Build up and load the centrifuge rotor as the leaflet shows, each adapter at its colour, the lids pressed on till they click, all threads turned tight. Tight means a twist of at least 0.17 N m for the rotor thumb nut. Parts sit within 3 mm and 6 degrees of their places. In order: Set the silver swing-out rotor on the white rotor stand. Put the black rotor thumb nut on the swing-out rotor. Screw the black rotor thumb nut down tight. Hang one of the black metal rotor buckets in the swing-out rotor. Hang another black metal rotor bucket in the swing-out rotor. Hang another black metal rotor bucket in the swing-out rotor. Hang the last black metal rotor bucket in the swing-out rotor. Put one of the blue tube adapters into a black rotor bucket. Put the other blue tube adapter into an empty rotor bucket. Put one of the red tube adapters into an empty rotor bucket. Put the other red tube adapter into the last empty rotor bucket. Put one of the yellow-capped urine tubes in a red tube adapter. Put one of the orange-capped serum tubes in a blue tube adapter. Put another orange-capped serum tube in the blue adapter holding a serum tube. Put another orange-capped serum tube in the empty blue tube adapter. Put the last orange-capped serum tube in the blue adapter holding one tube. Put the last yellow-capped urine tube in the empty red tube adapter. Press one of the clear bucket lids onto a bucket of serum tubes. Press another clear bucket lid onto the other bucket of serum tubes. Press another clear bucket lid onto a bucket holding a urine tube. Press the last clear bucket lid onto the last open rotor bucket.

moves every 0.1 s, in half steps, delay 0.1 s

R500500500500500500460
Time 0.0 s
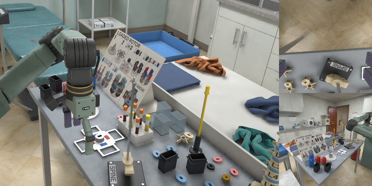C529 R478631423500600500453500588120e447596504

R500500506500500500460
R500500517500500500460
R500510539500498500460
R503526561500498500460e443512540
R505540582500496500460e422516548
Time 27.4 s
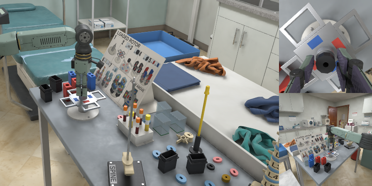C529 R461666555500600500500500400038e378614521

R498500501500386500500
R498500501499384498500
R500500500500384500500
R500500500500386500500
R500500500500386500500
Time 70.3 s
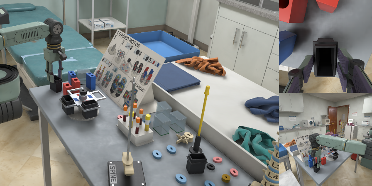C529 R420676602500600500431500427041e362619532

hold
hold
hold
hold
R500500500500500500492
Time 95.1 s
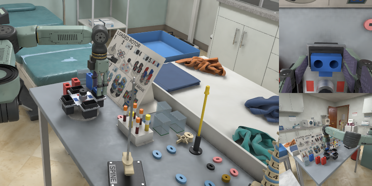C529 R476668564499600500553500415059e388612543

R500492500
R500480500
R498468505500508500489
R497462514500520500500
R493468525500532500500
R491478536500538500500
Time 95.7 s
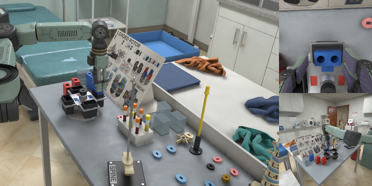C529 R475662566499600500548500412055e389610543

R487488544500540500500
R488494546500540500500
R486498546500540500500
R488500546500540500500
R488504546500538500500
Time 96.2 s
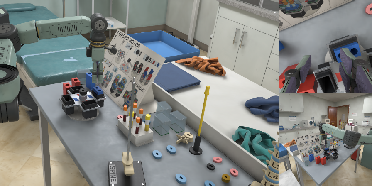C529 R472659576499600500515500401048e390611543

R488504546502540499500
R488506546502540499500
R488506546500540500500
R488506546500540500500
R488506546500540500500
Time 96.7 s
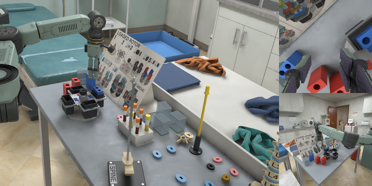C529 R469660588500600500480500402048e392614544

R486506546502540499500
R487508544502540499500
R487508544502540499500
R487508544500538500500
R488508546501538502500
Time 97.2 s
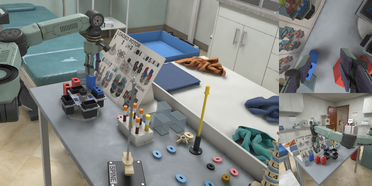C529 R466662599500600500447500415048e395616545

R488508546502540499500
R489506541502536499500
R491506532502528499500
R495504519501518502500
hold
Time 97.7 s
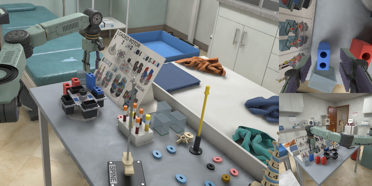C529 R463664610500600500424500435048e400617546

hold
hold
R499504503
R498510505
R495522509499502498500
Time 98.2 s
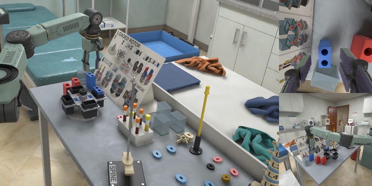C529 R463664611500600500421500438048e401617546

R494530511
R493536509500502500500
R498538505502500499485
R501530502
R500520500500500500500
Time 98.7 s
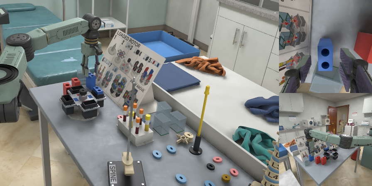C529 R461671613500600500421500439048e401621547

R500508500
hold
hold
R500500500500500500487
hold
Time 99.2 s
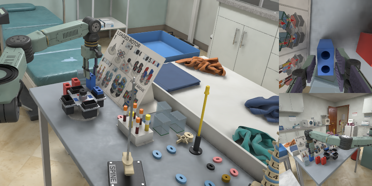C529 R461674613500600500421500439033e400622547

hold
hold
hold
hold
R500500500500500500491
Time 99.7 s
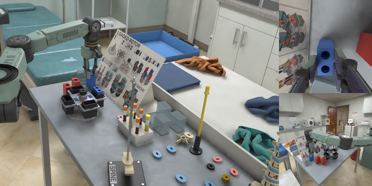C529 R461674613500600500421500439026e400622547

hold
hold
hold
hold
hold
R500486500
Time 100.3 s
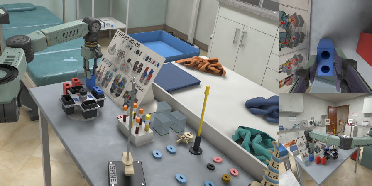C529 R461674613500600500421500439026e400622547

R499468498
R498436494
R492410486500502500500
R478400468500504500500
R464412448500504500500
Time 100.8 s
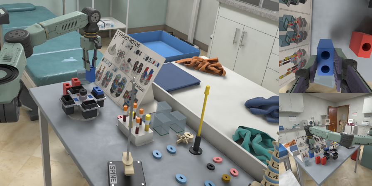C529 R460660611500600500420500440026e400616546

R453434431500504500500e421460474
R450460423e414462468
R451480421498502501500e415472465
R457490420496502501500
R463494407496504501500
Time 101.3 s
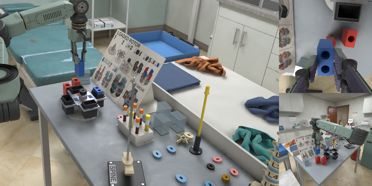C529 R449647593500600502419501442026e381606539

R468492392498504501500
R479492383497504499500
R491492385497504499500
R501496400
R506496412498502501500
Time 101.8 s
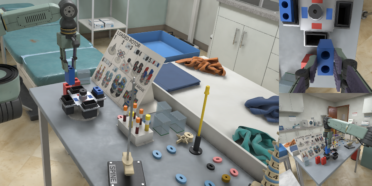C529 R444645566500600501417501445026e364604530

R508502413
R512508411498504501500
R509516432
R507520458497502499500
R502516484
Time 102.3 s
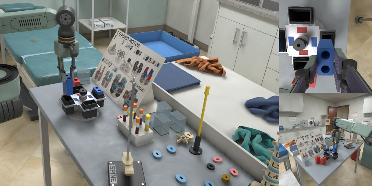C529 R446647547500600501415500447026e360603526

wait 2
R500500500
hold
R498508501500502500500
R497514503500504500500
R497522503
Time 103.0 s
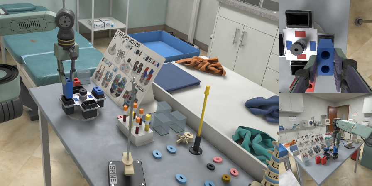C529 R446649546500600500415500447026e359604526

R499528503500502500500
R500540500
R501548497e496514501
R501556497
R501554497
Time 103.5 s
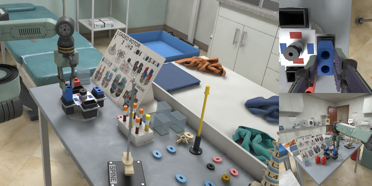C529 R445658546500600500414500448026e358608527

R501544497
R499530498
R500514500
R500504500
hold
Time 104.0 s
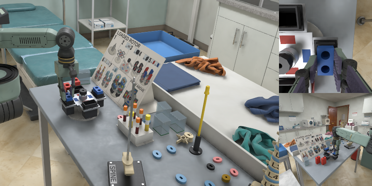C529 R446667546500600500414501448026e357612527

hold
R500502500500500500511
R500500500
R500490500
R501476502
R500456517
R500446537
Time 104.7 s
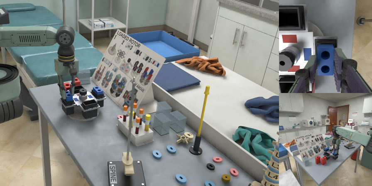C529 R446664546500600500414501448026e357612527

R502462568500502500500
R503488594
R502508607
R501516605
R503518609503502501500
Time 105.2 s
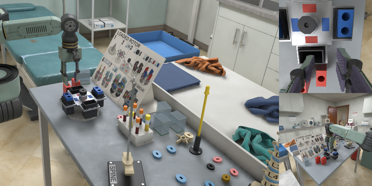C529 R446659566501600500414500449037e362610530

R502518607
R502518601
R501516588
R502512564502502499500
R501508540
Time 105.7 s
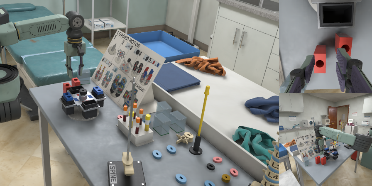C529 R446663591500600500413500450037e373613537

R499504518
hold
hold
hold
R501504504500500500505
R500512506
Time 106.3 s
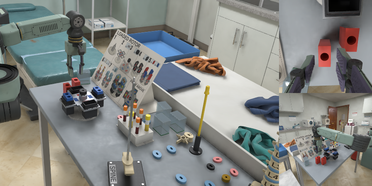C529 R446663594500600500413500451037e375614539

R497524508
R496532510
R497536508
R500538504500498500491
R500530500
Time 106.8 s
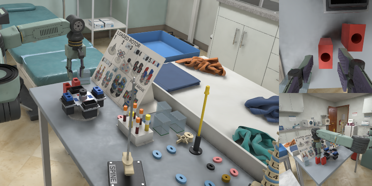C529 R446669596500600500413500451042e376617539

R500518500
R500508500
R500504500
hold
R500500500500500500488
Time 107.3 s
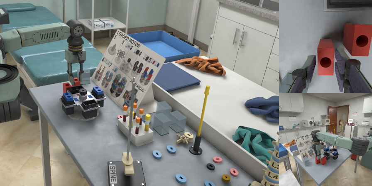C529 R446674596500600500413500450033e375619540

hold
hold
hold
R500500500500500500491
hold
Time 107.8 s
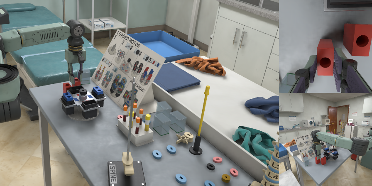C529 R446674596500600500413500450026e375619540

hold
hold
hold
hold
R499488498
R499474498
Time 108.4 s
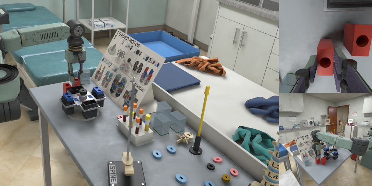C529 R446674596500600500413500450026e375619540

R499458498500488500500
R499452498500476500500
R501452497500466500500
R500458496500462500500
R502458495500460500500
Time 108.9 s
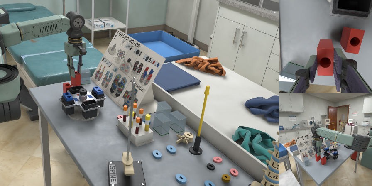C529 R446664596500600500423500436026e376614539

R503458490500460500500
R502460488500462500500
R502462484498462501500
R503464481498460501500
R506464478500460500500
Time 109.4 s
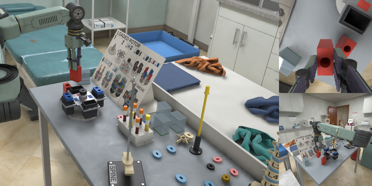C529 R446653593500600500450500413026e376608537

R507466474500460500500
R506468472500462500500
R507474469500462500500
R508476467500460500500
R507480465500460500500
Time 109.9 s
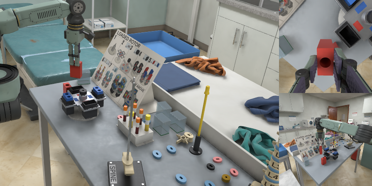C529 R448645586500600501483501401026e375601535

R507482465500460500500
R509486462499460498500
R510490461497462499500
R510498461498462501500e493492492
R509506462500460500500e491512499
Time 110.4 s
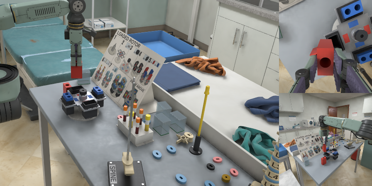C529 R450642576500600500518500402026e373596532

R507520469500460500500e488520503
R506528476499462498500
R503528486498468501500
R500524494500476500500
R500514500500486500500
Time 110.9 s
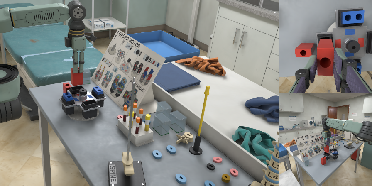C529 R452647570500600500548500412026e371598531

hold
hold
hold
R500506500
R499514498501498502500
R499524498503496501500
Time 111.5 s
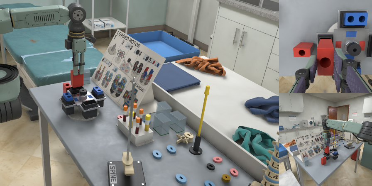C529 R452649570500600500552500414026e371599531

R499528498
R500538500
R498548501
R498558501
R500556500
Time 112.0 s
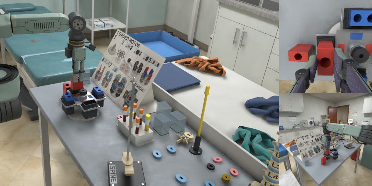C529 R451659570499600501553501415026e369602532

R499544498
R499528498
R498514501
hold
hold
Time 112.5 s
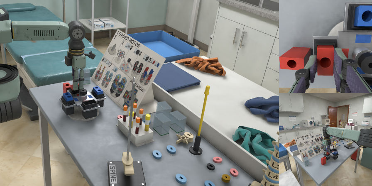C529 R451667569500600501553501415026e368606533

R500500500500500500500
hold
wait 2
R500500500500500500511
hold
hold
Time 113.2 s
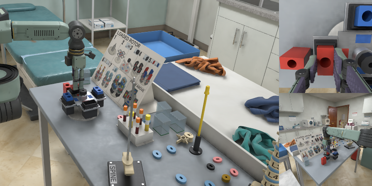C529 R451667570499600501553501415026e368606533

hold
hold
R500490500
R500478500
R501470502500488500500
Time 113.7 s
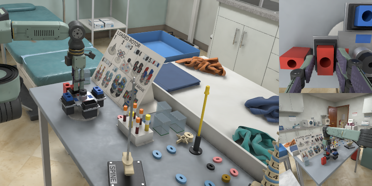C529 R451667569499600501553501415037e368606533

R499470503500474500512
R495474504500464500500
R491478506500460500500
R489482511500460500500
R488486513500460500500
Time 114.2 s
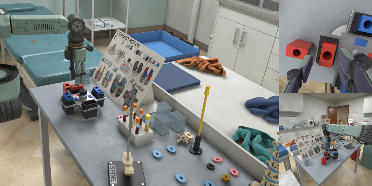C529 R450660570499600501571501429048e369601531

R485490517500460500500
R483494517500460500500
R481498518500458500500
R483500516500460500500e490520502
R483502516500460500500e489526504
